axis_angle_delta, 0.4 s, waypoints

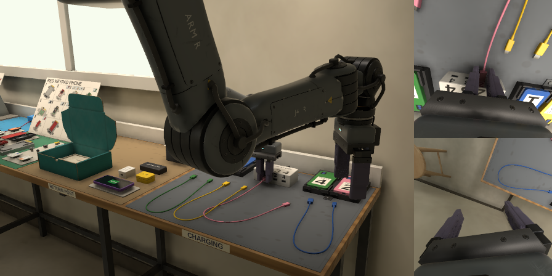R 385 75 214, 0 0 -100, 0 100 0, 94. L 271 553 27, 0 0 -100, -84 54 0, 21. Base. Camera 137 -654 526, -4 96 -29, 100 4 -3

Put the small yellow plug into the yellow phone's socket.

right position: 0.0 0.0 0.0
left position: -2.8 -1.5 2.7; rotation: -0.25 -0.11 -0.96 1.5; gripper: 2.8
